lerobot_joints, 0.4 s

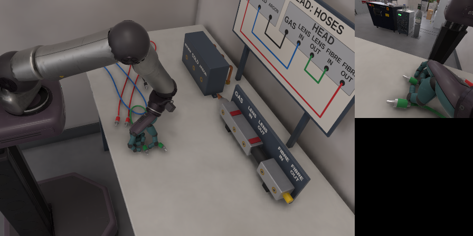R joints 29 65 32 99 126 -80 45, 385 -144 -3, 1 -48 -88, -100 -3 0, 14, tips 17 26 107, 17 67 108, 6 44 74, -10 40 66, -22 39 60. Torso joints 745. Base. Camera 190 -749 874, 31 60 -74, 93 -36 9
{"j1.pos": 28.7, "j2.pos": 64.6, "j3.pos": 32.0, "j4.pos": 98.8, "j5.pos": 125.6, "j6.pos": -80.1, "j7.pos": 44.5, "grip.pos": 15, "thumb_x.pos": 17.1, "thumb_y.pos": 26.3, "thumb_z.pos": 106.5, "index_x.pos": 17.4, "index_y.pos": 67.3, "index_z.pos": 107.5, "middle_x.pos": 6.3, "middle_y.pos": 43.5, "middle_z.pos": 74.4, "ring_x.pos": -9.7, "ring_y.pos": 39.7, "ring_z.pos": 66.1, "little_x.pos": -21.7, "little_y.pos": 38.9, "little_z.pos": 59.8, "t1.pos": 745.0, "forward.pos": 0.0, "left.pos": 0.0, "turn_left.pos": 0.0}

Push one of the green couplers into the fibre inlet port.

{"j1.pos": 28.7, "j2.pos": 64.7, "j3.pos": 31.9, "j4.pos": 98.7, "j5.pos": 125.6, "j6.pos": -80.2, "j7.pos": 44.5, "grip.pos": 15, "thumb_x.pos": 16.6, "thumb_y.pos": 26.2, "thumb_z.pos": 106.9, "index_x.pos": 17.3, "index_y.pos": 67.3, "index_z.pos": 107.6, "middle_x.pos": 6.5, "middle_y.pos": 43.7, "middle_z.pos": 74.7, "ring_x.pos": -9.8, "ring_y.pos": 39.6, "ring_z.pos": 66.1, "little_x.pos": -21.5, "little_y.pos": 38.9, "little_z.pos": 59.4, "t1.pos": 744.8, "forward.pos": 0.0, "left.pos": 0.0, "turn_left.pos": 0.0}
